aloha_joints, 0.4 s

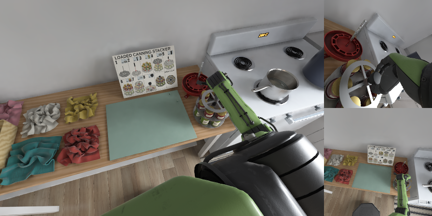R joints 7 40 83 -78 52, 448 -539 229, -18 -16 -97, 55 -84 4, 39, tips 15 20 124, 24 74 125, 6 74 126, -10 40 66. Torso joints 945. Base. Head -25 57. Camera 113 -30 887, 49 -23 -84, -42 -91 0
[0.128, 0.691, 1.445, -1.360, 0.899, 0.41, 0.015, 0.020, 0.124, 0.024, 0.074, 0.125, 0.006, 0.074, 0.126, -0.010, 0.040, 0.066, 0.945, 0.000, 0.000, 0.000, -0.437, 0.996]

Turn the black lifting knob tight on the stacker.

[0.149, 0.684, 1.426, -1.405, 1.031, 0.22, 0.015, 0.025, 0.124, 0.024, 0.070, 0.125, 0.006, 0.069, 0.125, -0.010, 0.040, 0.066, 0.945, 0.000, 0.000, 0.000, -0.436, 0.996]
